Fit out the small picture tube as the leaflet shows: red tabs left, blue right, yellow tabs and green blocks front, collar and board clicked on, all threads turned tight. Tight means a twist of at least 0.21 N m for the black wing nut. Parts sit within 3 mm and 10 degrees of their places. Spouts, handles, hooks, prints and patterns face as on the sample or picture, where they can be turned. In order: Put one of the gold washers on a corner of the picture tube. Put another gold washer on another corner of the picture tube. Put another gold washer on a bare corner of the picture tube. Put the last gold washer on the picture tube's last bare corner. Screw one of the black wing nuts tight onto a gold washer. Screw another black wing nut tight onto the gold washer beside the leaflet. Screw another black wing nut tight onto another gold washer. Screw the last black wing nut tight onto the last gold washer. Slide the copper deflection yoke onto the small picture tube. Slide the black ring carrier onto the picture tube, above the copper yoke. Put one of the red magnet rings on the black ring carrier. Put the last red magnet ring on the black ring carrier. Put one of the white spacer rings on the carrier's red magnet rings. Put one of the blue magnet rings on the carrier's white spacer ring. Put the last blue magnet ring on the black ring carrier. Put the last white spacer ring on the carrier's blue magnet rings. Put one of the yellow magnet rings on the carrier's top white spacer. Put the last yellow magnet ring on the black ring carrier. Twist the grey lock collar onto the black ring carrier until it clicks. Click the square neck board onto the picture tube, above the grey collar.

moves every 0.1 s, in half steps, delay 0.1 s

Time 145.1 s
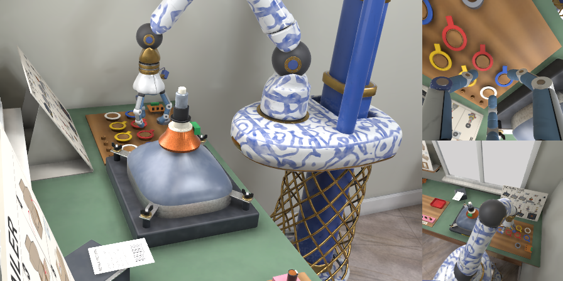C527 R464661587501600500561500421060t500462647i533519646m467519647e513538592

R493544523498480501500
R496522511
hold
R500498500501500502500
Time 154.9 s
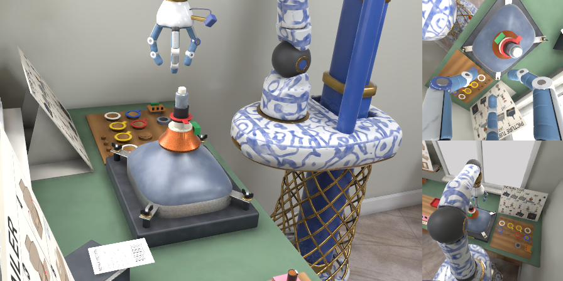C527 R484597537501600500424500435061t500461647i533520646m467519647e550521579

R469572582501462502500
R467574580501462502500
R467574580500462500500
R469576579500462500500
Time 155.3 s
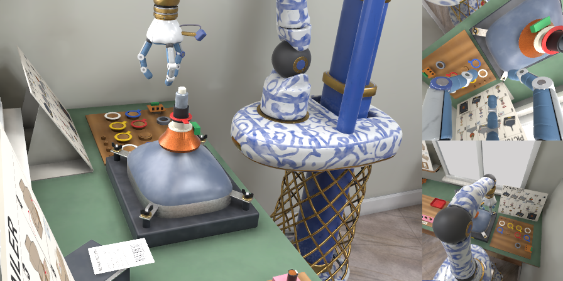C527 R477613554500600500445500416061t500461647i533520646m467519647e545522581

R469576579501462502500
R469574579501462502500
R469574579501460502500
R469574576500462503500
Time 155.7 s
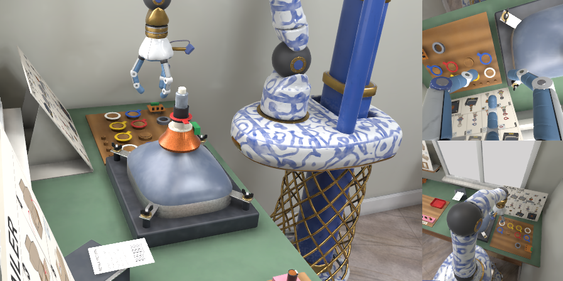C527 R470629571501600500471500404061t500461647i533520646m467519647e535525583

R470574578500462503500
R469574579501462502500
R469574579501462502500
R469574576501462502500
